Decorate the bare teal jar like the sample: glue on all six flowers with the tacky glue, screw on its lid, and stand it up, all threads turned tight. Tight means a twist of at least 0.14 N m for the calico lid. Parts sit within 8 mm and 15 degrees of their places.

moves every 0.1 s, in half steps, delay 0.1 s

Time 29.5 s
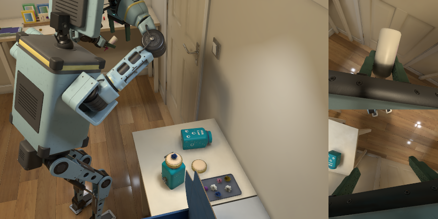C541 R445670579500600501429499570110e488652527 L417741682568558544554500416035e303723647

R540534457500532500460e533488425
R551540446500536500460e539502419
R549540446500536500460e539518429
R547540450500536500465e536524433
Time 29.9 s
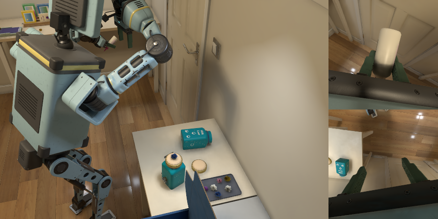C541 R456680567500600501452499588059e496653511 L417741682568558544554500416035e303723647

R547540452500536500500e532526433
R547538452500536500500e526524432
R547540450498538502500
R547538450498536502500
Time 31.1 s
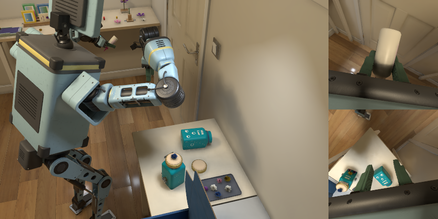C541 R485705536500600501530499595045e505674465 L417741682568558544554500416035e303723647

R547540452500536500500
R547540452498536500500
R547540450498536498500
R547540450500536498500
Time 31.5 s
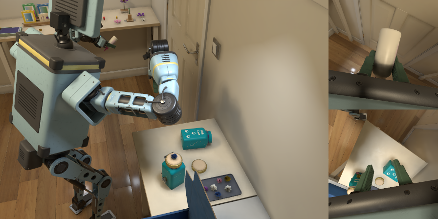C541 R497715524500600501559500581045e501682452 L417741683568558544554500416035e303723647

R547540450500538500500
R547540450500536500500
R547540452498536500500
R547540452498536500500
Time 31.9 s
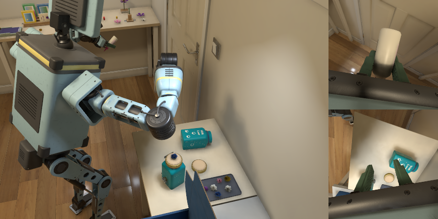C541 R506723514500600500577500564045e495688441 L417741682568558544554500416035e303723647

R547540450500536500500
R547540450500536498500
R547540450500536498500
R547540450500536500500
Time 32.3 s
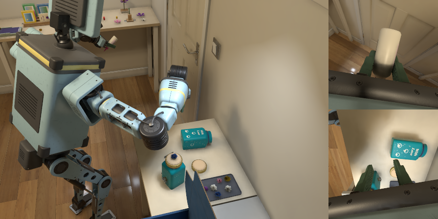C541 R517732503500600501591500541045e489692433 L417741682568558544554500416035e303723647

R547540450498536500500
R547540452498536498500e482512480
R547540450500538498500e484514482
R547540450500536500500e485510487
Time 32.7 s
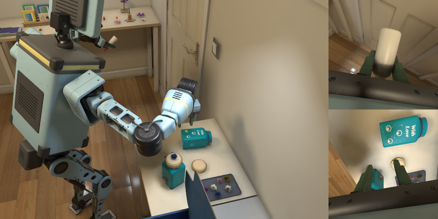C541 R528742491500600500600500510045e485695428 L417741682568559544554500416035e303723647

R547538450500536500500e489506489
R547540452500536498500e493506493 Le500500498
R547540452498536498500
R547540450500536498500
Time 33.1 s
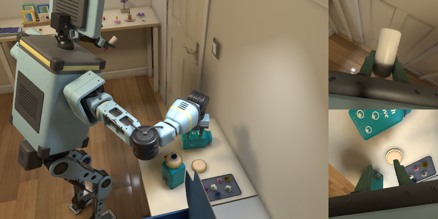C541 R537750481500600500599500485045e483696427 L417741683568558544554501416035e303723647

R545542450500536500500
R547540450500536500500
R547540450498536500500
R547540450498538498500
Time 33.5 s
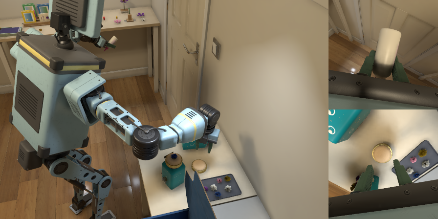C541 R548759470499600500591501459045e484696428 L417741682568558544554500416035e303723647

R547540452500536498500
R547540450500536498500
R547538450498536500500
R547538452498536500500
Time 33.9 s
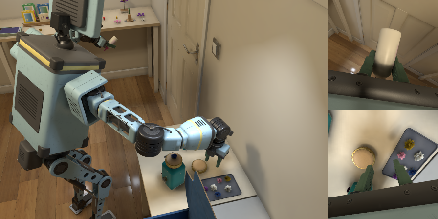C541 R558768459499600500576500435045e488696432 L417741682568558544554500416035e303723647

R544536456500534498500
R527522470500520498500
R509506491
hold
